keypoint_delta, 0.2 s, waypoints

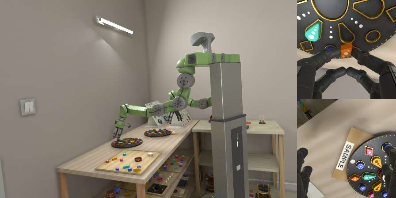R 225 378 1966, 0 100 0, -80 0 -60, 126, tips 18 -74 147, 18 74 147, -18 74 147, -18 -74 147. L -302 431 1703, -37 93 1, -5 -1 -100, 13, tips 18 14 147, 18 -16 147, -18 -7 143, -18 7 143. Base. Camera 497, -1 7 100, 100 7 0

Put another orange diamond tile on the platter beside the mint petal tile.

R500500500500500501500500501 L485509582499499518499499491t500498499i500504499m500494503r500506502 B500500500
